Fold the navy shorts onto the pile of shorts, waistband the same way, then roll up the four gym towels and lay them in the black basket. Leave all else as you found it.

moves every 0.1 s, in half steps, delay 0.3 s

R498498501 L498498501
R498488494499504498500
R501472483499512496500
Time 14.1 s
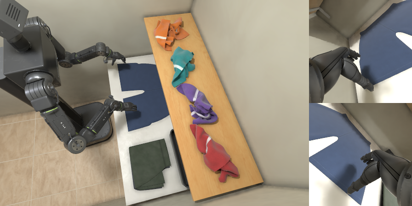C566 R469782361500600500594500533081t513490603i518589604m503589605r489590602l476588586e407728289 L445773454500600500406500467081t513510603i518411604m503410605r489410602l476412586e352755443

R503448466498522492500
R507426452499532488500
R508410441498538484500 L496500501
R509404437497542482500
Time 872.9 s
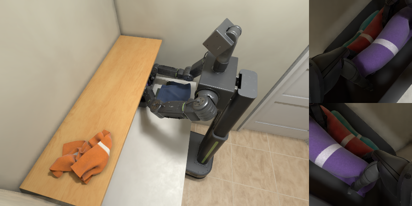C554 R470781512496600492403498524081t512490603i518589604m503589606r489590602l476588585e564729484 L460781471502600509588502452081t513510603i518412605m503410605r489410602l476413586e503710389

hold
hold
L503496494
hold
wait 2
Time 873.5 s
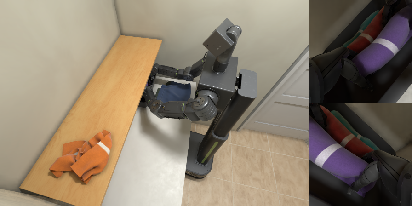C554 R470780512496600492403498524081t512490603i518589604m503589606r489590602l476588586e564729484 L460781471502600509588502452081t513510603i518412605m503410605r489410602l476413586e503710388

hold
R503488497 L503488497
R503476497501500501500 L503476497501500501500
R503460497501500504500 L502462496503500503500
R503450497501500507500 L502450496504500507500
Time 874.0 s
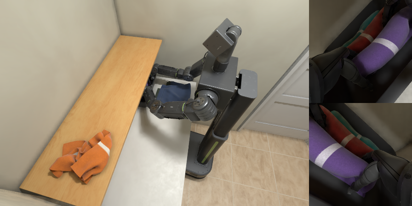C554 R470780512496600492403498524081t512490603i518589604m503589606r489590602l476588586e564729484 L460780470502600509588502452081t513510603i518412605m503410605r489410602l476413586e503710388

R503444497504500510500 L502444496505500509500
R503442497502502511500 L503440497507500510500
R503440497504502516500 L504442496506500513500
R503440497505502517500 L504440496509498516500e483492475
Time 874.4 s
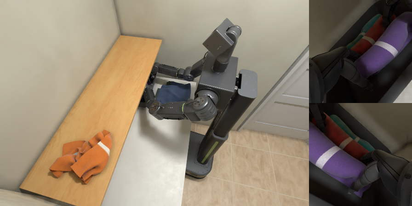C554 R471776512494600493403496524081t512490603i518589604m503589606r489590602l476588586e566729485 L460776470501600510588504452081t513510603i518412605m503410605r489410602l476413586e501710385

R504440496505502520500 L504442496511498517500
R504440496505502520500 L504440496511498517500
R507440496505500520500 L506442497511498517500
R509442498505500520500 L507442496509498519500
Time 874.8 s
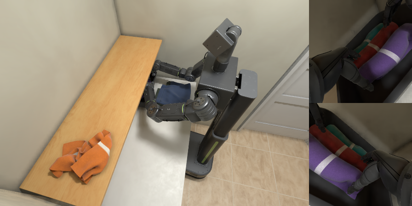C554 R471766512486599495404488525081t512490603i518589604m503589606r489590602l476588586e569730485 L460766470494599513587512453081t513510603i518412605m503410605r489410602l476413586e498709380

R510446496503502519500 L510446496509498516500
R510452496504502516500 L512452495508498515500
R509462495504502513500 L509462495506498513500
R507472496504500510500 L507470496505500509500
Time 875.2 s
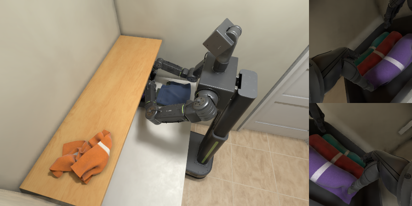C554 R471757512475597498406477525081t512490603i518589604m503589606r489590602l476588586e574732484 L461757470484597519586523455081t513510603i518412605m503410605r489410602l476413586e496708376

R506482497
R503490497500500503500
hold
hold
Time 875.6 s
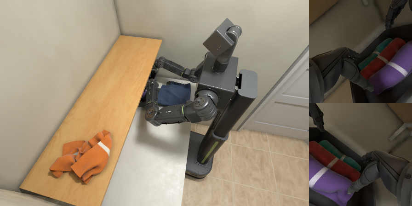C554 R472750512468595500409469526081t512490603i518589604m503589606r489590602l476588586e577733484 L462750470476595523584531457081t513510603i518412605m503410605r489410602l476413586e496709374

hold
B498502501
B490506503
B479513506
L506494492 B469519509
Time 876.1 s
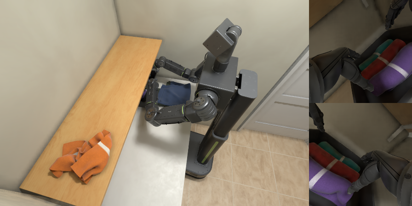C554 R472749512467594500409468526081t512490603i518589604m503589606r489590602l476588586e577733484 L462749470476594523584532457081t513510603i518412605m503410605r489410602l476413586e496709373

B460525512
B452530514
B446534516
B443535517
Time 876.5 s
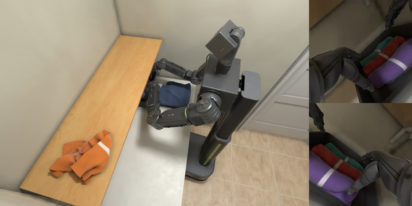C554 R475750503467594499408468524081t512490603i518589604m503589606r489590602l476588586e581733476 L466750462476594523585532458081t513510603i518412605m503410605r489410602l476413586e501709364

B443535517
B445534516
B450531515
B456527513
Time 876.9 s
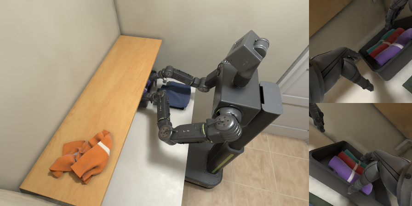C554 R487749477467594498408468520081t512490603i518589604m503589606r489590602l476588586e593733456 L479749435475594522587532462081t513510603i518412605m503410605r489410602l476413586e518709340

B464522510
B474516507
B485509505
hold
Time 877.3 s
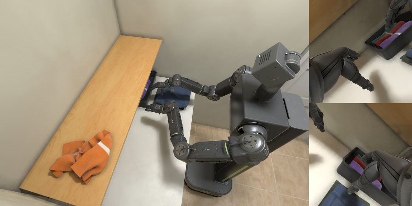C554 R499749453467594497407468516081t512490603i518589604m503589606r489590602l476588586e605733436 L493749410474594521588532466081t513510603i518412605m503410605r489410602l476413586e536709318

hold
hold
hold
R507494496
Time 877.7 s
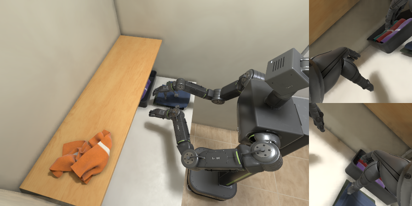C554 R503749444467594496407468515081t512490603i518589604m503589606r489590602l476588586e610733430 L498749402473594520589532467081t513510603i518412605m503410605r489410602l476413586e543708310

hold
hold
hold
hold
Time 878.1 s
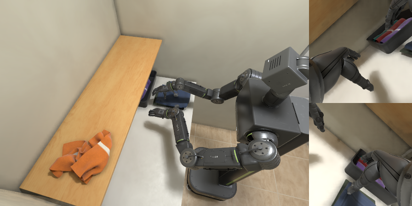C554 R503749445467594496406468515081t512490603i518589604m503589606r489590602l476588586e610733430 L498749403473594520589532467081t513510603i518412605m503410605r489410602l476413586e542709310

hold
hold
hold
R501490499e497492500 L501492499e500492503
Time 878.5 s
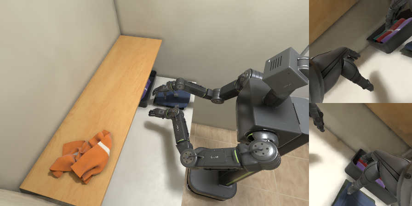C554 R503749445467594496406468515081t512490603i518589604m503589606r489590602l476588586e610733430 L498749403473594520589532467081t513510603i518412605m503410605r489410602l476413586e542709310

R501476499e497478500 L501478499e500478503
R501458499e496460501 L501458499e499460501
R503440497e496448501 L503440497e497448500
R503432497e494442503 L502432496e497442500
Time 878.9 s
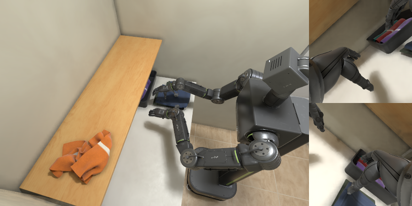C554 R503749445467594496406468515081t512490603i518589604m503589606r489590602l476588586e610733430 L498749402473594520589532467081t513510603i518412605m503410605r489410602l476413586e542708310

R503432497e494442503 L502432496e499442501
R500440497e496442501 L500440497e499444501
R500444497e496444501 L501444499e500444503
R501446499e497444500 L501446499e500444503
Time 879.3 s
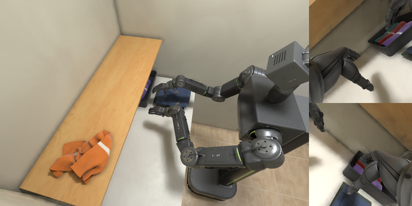C554 R503741445467594496406468515081t512490603i518589604m503589606r489590602l476588586e610726430 L498741403473594520589532467081t513510603i518412605m503410605r489410602l476413586e542701310

R501444499e497444500 L501444499e500444503
R501446499e499444499 L503446497e501446501
R503456497e499446496 L503456497e503448503
R503472497e500462497
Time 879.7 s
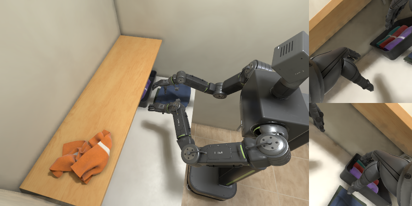C554 R503732445467594496406468515081t512490603i518589604m503589606r489590602l476588586e610717430 L498732403473594520589532467081t513510603i518412605m503410605r489410602l476413586e542692310

hold
hold
hold
hold
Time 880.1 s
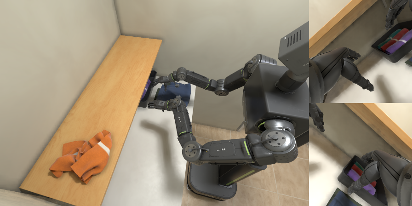C554 R503725445467594496407468515081t512490603i518589604m503589606r489590602l476588586e610709430 L498724402473594520589532467081t513510603i518412605m503410605r489410602l476413586e542684310

R500496497e502492523
Re511476563
Re517456598
Re516438618
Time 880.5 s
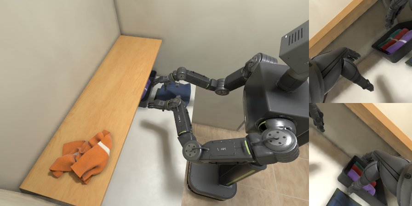C554 R503724445467594496406468515081t512490603i518589604m503589606r489590602l476588586e610708430 L498724403473594520589532467081t513510603i518412605m503410605r489410602l476413586e542684310

Re510424618
Re502416609 L501498499
Re494412597
Re486410586
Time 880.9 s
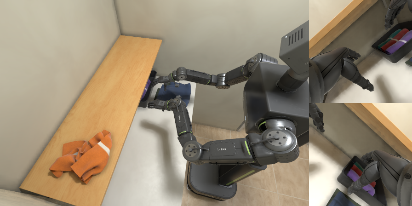C554 R503724445467594497407468515081t512490603i518589604m503589606r489590602l476588586e613703442 L498724402473594520589532467081t513510603i518412605m503410605r489410602l476413586e542684310

Re481410574
R504498499e476410563
Re474412551
Re471416543
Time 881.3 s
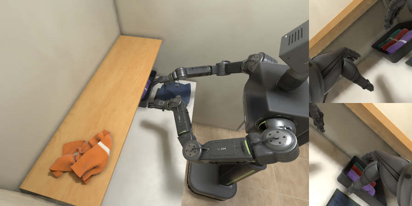C554 R502724445467594497407467515081t512490603i518589604m503589606r489590602l476588586e613690458 L498724403473594520589532467081t513510603i518412605m503410605r489410602l476413586e542683310

Re469420534
Re468424527
Re465426521
R506496495t500504501i500491502m500496500r500495500l500497502e470436514 L502496490t500491501i500504501m500505500r500505500l500502501
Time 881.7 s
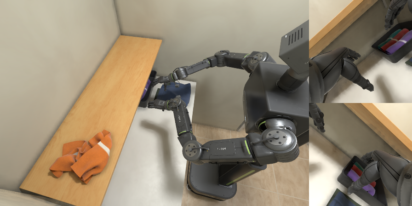C554 R503724445466594496407467515081t512490603i518589604m503589606r489590602l476588586e610676467 L498724403473594520589532467081t513510603i518412605m503410605r489410602l476413586e542683310

R512490478501500501500t500509501i500485501m500490499r500490500l500493504e484460509 L503490470500500503500t500485501i500510501m500510500r500510500l501507503
R522482456501502504500t500512501i500485501m500489500r500488500l500491504e494486503 L505482444501500507500t500485501i500511500m500512500r500512500l501508504
R530472432504504507500t500513500i500488500m500488500r500488500l501490504e500500500 L508472417502502511500t500487500i500508499m500512500r500512500
R535462414505504509500t500511500i500495500m500488500r500488500l500491503e500510497 L509464397504502513500t500494500i500508499m500512500r500512500l500507503
